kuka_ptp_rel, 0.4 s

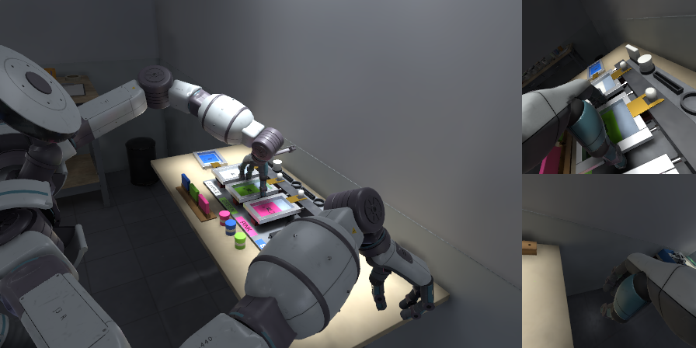R joints 142 79 -97 100 62 -84 64, 724 -615 1035, 0 0 -100, 72 -70 0, 26, tips 21 35 153, 34 81 154, 9 81 154. L joints 143 18 -118 85 92 -103 149, 807 107 932, 1 1 -100, -2 -100 -1, 115, tips 22 9 153, 30 -126 154, 6 -127 155. Torso joints 335. Base. Camera 189 -933 1616, 47 75 -46, 86 -51 4

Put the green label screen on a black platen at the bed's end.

R: PTP_REL {A1 -0.06, A2 -0.04, A3 -0.03, A4 -0.06, A5 -0.01, A6 0.06, A7 0.01}
R: GRIP(26.1)
L: PTP_REL {A1 -0.21, A2 -0.25, A3 -0.10, A4 -0.64, A5 -0.10, A6 0.14, A7 -0.36}
L: GRIP(99.7)
L: SET_thumb({thumb_x -0.4, thumb_y 4.0, thumb_z 0.1})
L: SET_index({index_x -0.2, index_y -2.2, index_z -0.4})
L: SET_middle({middle_x 0.3, middle_y -1.2, middle_z 0.6})
